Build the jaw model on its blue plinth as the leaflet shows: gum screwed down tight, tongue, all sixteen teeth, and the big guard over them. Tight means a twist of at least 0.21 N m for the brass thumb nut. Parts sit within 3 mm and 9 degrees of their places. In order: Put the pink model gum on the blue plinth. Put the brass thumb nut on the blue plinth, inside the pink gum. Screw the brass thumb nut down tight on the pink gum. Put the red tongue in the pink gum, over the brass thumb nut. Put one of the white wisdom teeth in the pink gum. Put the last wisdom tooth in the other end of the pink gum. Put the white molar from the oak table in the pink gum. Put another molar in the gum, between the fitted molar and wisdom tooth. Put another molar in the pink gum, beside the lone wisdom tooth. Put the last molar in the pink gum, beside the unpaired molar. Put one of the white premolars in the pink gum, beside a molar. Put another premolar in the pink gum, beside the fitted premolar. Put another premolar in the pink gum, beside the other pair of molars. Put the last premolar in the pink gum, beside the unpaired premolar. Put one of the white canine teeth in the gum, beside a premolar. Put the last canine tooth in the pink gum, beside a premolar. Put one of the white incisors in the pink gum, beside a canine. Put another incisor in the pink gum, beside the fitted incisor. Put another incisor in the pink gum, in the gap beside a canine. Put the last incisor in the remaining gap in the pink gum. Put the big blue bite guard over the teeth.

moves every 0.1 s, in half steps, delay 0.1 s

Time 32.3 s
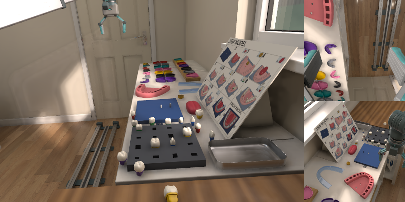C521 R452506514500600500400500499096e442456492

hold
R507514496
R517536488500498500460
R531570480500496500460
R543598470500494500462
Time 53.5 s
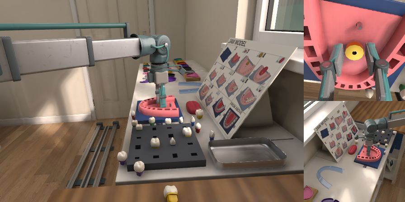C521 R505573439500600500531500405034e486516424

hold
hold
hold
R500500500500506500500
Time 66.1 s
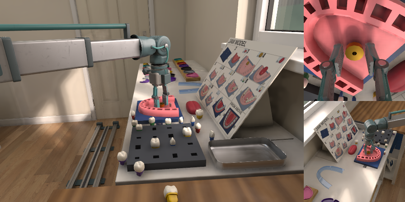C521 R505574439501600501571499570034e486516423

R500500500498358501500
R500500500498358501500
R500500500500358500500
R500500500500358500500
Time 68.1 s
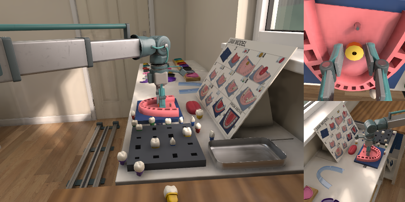C521 R505574439500600500525500403034e486516424

R500500500500476500488
hold
hold
hold
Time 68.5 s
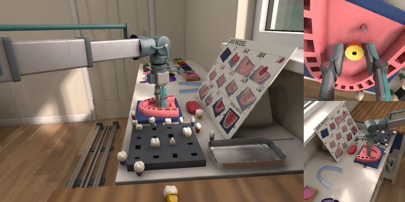C521 R505574439500600500541500409029e486516423

hold
hold
R500500500500522500495
R500500500500558500500
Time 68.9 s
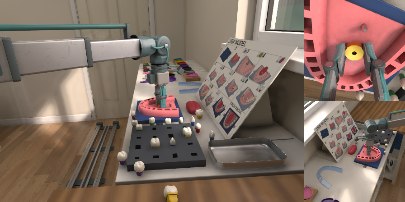C521 R505574439500600500540500408026e486516423

R500500500500596500500
R500500500500622500500
R500500500500634500500
R500500500500640500500
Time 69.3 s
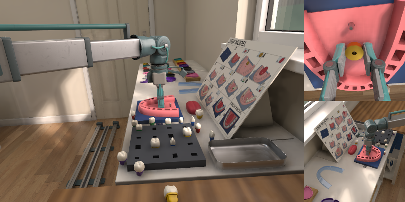C521 R505574439500600500485500401026e486516423

R500500500502640499500
R500500500502642499500
R500500500502642499500
R500500500502642499500
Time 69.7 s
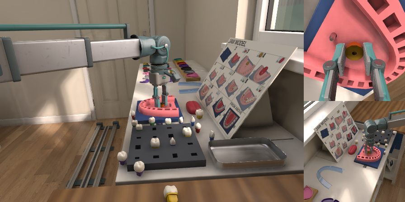C521 R505574439500600500423500437026e486516424

R500500500502642499500
R499500498500642500500
R499500498500642500500
R499500498500642500500
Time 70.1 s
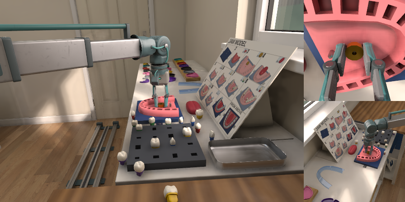C521 R505574439501600500404501526026e486516423

R499500498500642500500
R500500500502642499500
R500500500502642499500
R500502500502642499500
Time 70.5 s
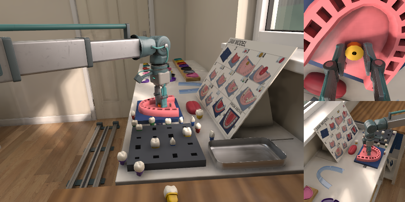C521 R505574439501600500456500590026e486516424

R500502500503642501500
R500502500503642501500
R500502500503642501500
R500502500502642499500
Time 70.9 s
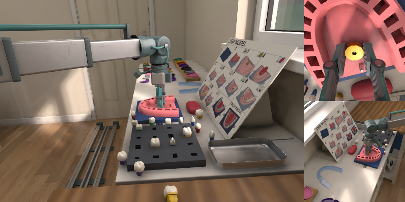C521 R505574439501600500538500592026e486516424

R500502500502642499500
R500502500502642499500
R500502500502642499500
R500502500502642499500
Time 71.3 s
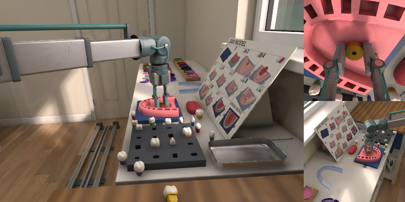C521 R505574439500600500595500533026e486516424

R500502500500636500500
R500502500500626500500
R500502500500598500500
R500502500500558500500
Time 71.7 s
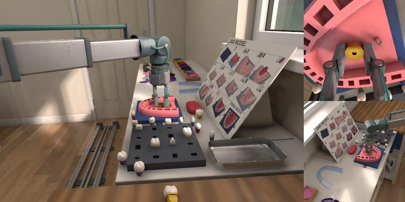C521 R505574439500600500590500456026e486516423

hold
hold
hold
hold
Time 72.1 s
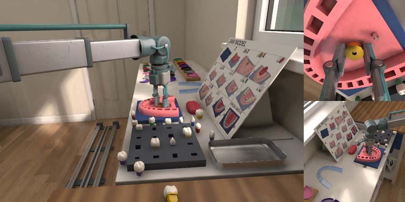C521 R505574439500600500581500441026e486516424

R500502500500500500510
R500502500500500500507
hold
hold
R500498500500478500500
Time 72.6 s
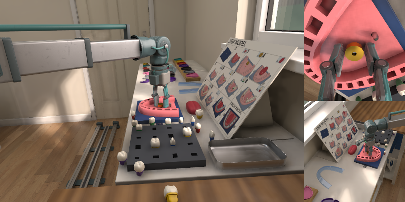C521 R505575439500600500580500441034e486517423

R500498500500442500500
R500500500500406500500
R500500500500382500500
R500500500500370500500
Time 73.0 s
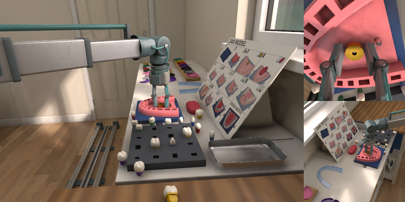C521 R505574439500600500596500473034e486516423

R500500500500364500500
R500500500500362500500
R500500500500362500500
R500500500500362500500
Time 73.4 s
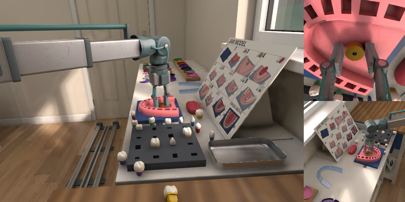C521 R505574439500600500586500551034e486516423

R500500500500360500500
R500500500499360498500
R500500500499362498500
R500500500497362499500
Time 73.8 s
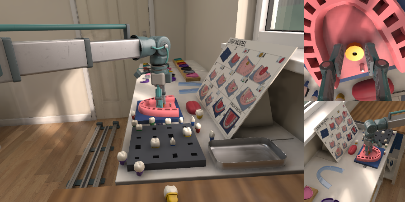C521 R505574439501600500520499598034e486516423

R500500500498362501500
R500500500498366501500
R500500500500376500500
R500500500500406500500
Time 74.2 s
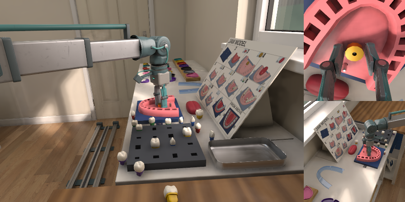C521 R505574439500600500443500582034e486516423

R500500500500444500500
R500500500500476500488
hold
hold
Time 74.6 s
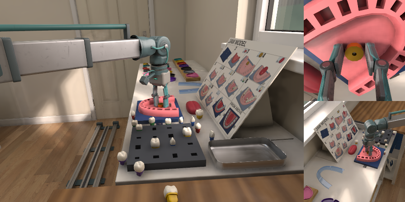C521 R505574439500600500419500559034e486516423

hold
hold
hold
R500500500500522500495
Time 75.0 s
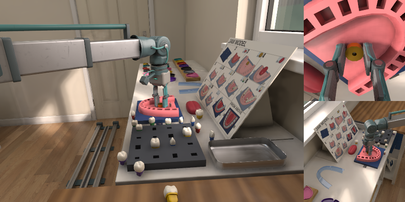C521 R505574439501600500419500558027e486516423

R500500500500558500500
R500500500500596500500
R500500500500622500500
R500500500500634500500
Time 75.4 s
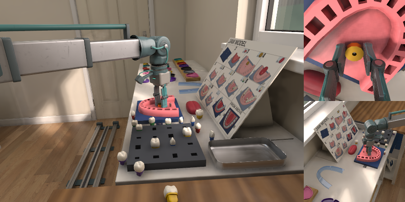C521 R505574439501600500438500579026e485516423

R502500499500640500500
R502500499502642499500
R502500499502642499500
R502500499502638499500
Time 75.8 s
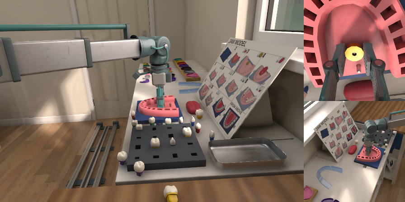C521 R505574439501600500515500599026e486516424

R502500499502632499500
R502500499502612499500
R502500499502584499500
R501500497502558499500
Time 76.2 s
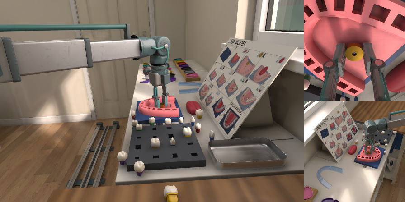C521 R505574439500600500584500554026e486517424

R501500497500544500500
R499500498500540500500
R499500498500538500500
R499500498500538500500
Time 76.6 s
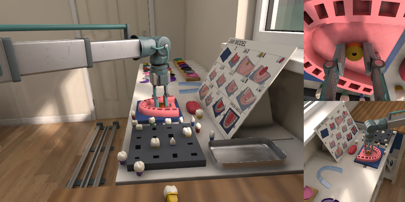C521 R505574439500600500595500532026e486517423

R499500498500538500500
R499500498500536500500
R499500498500528500500
R500500500500520500500
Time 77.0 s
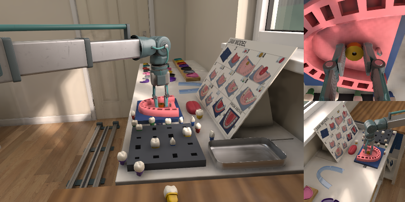C521 R505574439500600500600500508027e486517423

R500500500500516500500
R500500500500514500500
R500500500500514500500
R500500500500514500500
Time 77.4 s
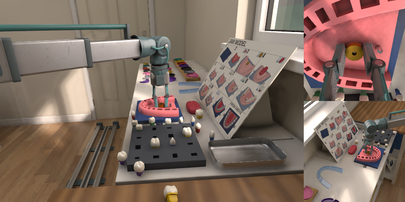C521 R505574439500600500600500499027e486517423

R500500500500498500500
hold
hold
hold
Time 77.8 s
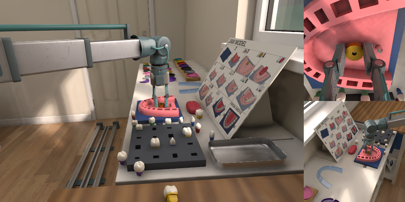C521 R505575439500600500600500498027e486517423

hold
R500500500500498500510
R500500500500498500508
hold
R500500500500500500500
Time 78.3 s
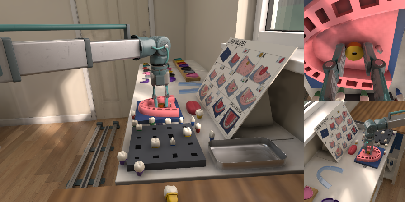C521 R505575439500600500600500499027e486517423

R500496500
R500480500
R508466499500500500533
R532462500
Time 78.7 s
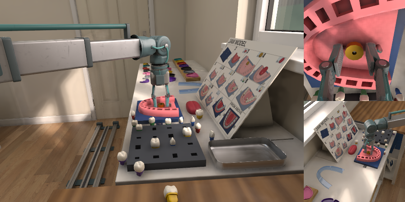C521 R505574439500600500600500500035e486516423

R561470499
R595480501500498500500
R618490500500496500500
R626498500
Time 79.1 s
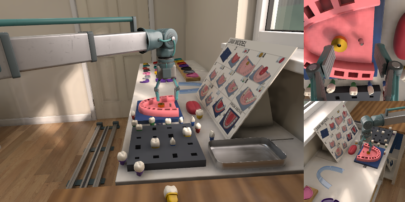C521 R514568439500600500600500500067e494511424

R617508498498496501500
R592516498
R561518499
R531512498
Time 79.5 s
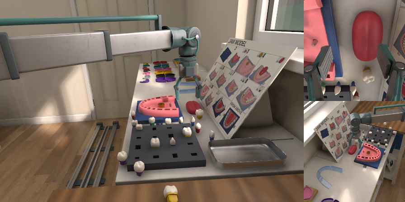C521 R534569439500600500600500502068e514511425

hold
R504502499
hold
hold
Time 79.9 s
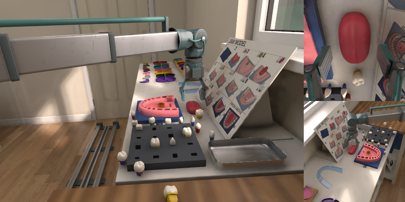C521 R538570439500600500600500502068e517513425

R500516500502502499500
R499532498
R499542498
R500542500
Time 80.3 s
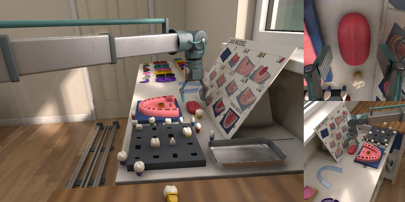C521 R538572439500600500600500501068e517515425

R500528500
R500514500
hold
hold
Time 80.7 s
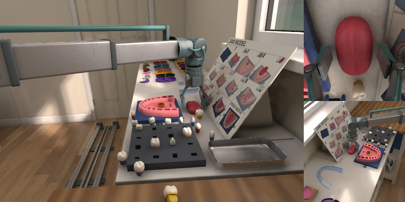C521 R538578439500600500600500501068e517520425

R500500500500500500460
R500500500500500500460
R500500500500500500460
R500500500500500500460
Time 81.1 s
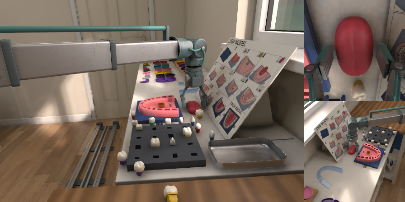C521 R538578439500600500600500501061e517520425

R500500500500500500460
R500500500500500500490
R500500500500500500490
R500500500500500500490
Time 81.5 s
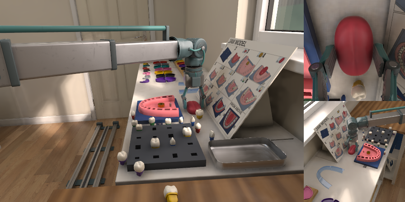C521 R538578439500600500600500501055e517520425

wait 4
R500474500
R497446499503498501500
R492406494508494506500
R483380487518486511500
R470372478534474521500
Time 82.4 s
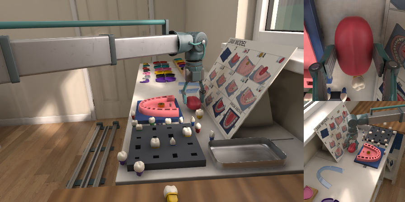C521 R538570439499600502600501503055e517513424

R456380468550462526500
R448404462564454530500
R443428459572452527500
R441452460577452526500
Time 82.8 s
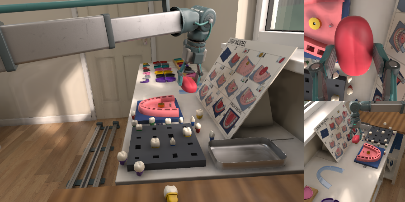C521 R531550434483595525597511523055e519497407

R441468460580456521500
R439484461585460517500
R439494461586464512500
R437504461589468509500
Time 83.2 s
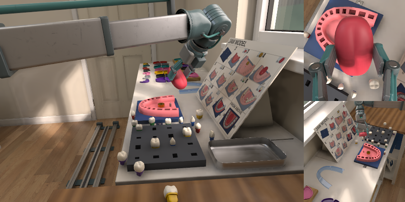C521 R521543427461572557585505552055e520503385

R438512463588474507500
R438522465590480505500
R442526468587486502500
R452528473571492500500
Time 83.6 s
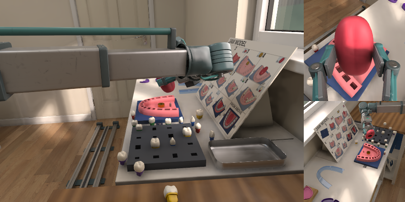C521 R510545421446533578575477562055e517524369

R462528481552494500500
R478520490532498500500
R490510495
hold
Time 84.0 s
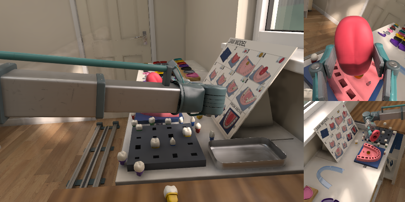C521 R503550417443504582573457552055e512543363

hold
hold
R502502506505498475500
R503504510511496448500
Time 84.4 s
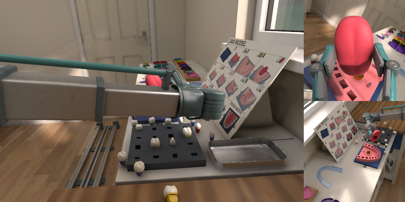C521 R503550417443502582573455551055e511544363

R504506513516492424500
R505508515518488412500
R503510516519482408500
R504508518518476406500
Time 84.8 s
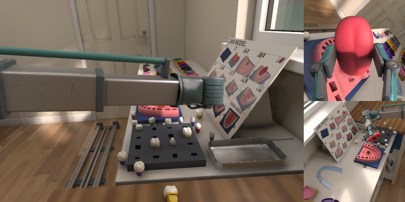C521 R503551419444520581543424549055e512537366

R504508518516472407500
R505508517516468407500
R505510517517462408500
R504510518516456411500
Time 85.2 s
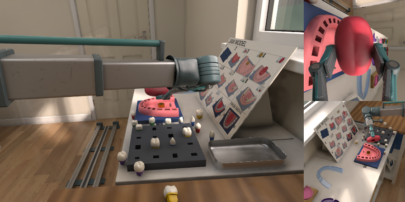C521 R504553422448542574487410542055e510527371

R504510518512452414500
R504510518511448415500
R504510520509444417500
R504512518508440420500
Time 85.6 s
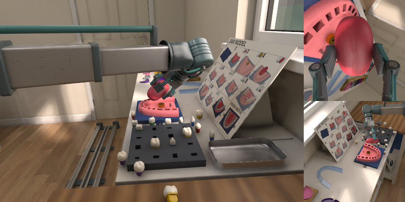C521 R505555425455562564434429523055e507519378

R502512520505436425500
R502512520502432428500
R502512520501428430500
R502512520498426434500
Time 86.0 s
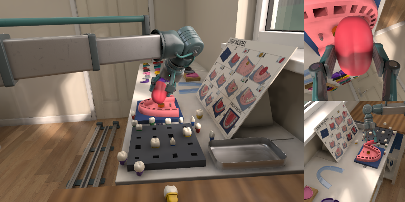C521 R505557429465579551407465490055e503513388

R502514520495422439500
R502514520492420442500
R502516520489416447500
R501516523488414449500
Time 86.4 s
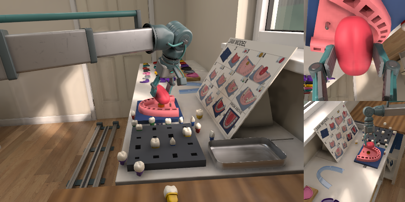C521 R506560432477591534415498447055e498508399

R503518522485414454500
R501518523482412457500
R502520520478410463500
R502522520474412466500
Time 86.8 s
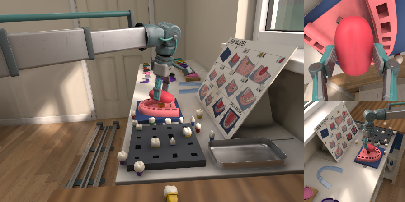C521 R506563436490598516455510411055e492507411

R502524518477424474500
R500524515481440481500
R501518508488462489500
hold
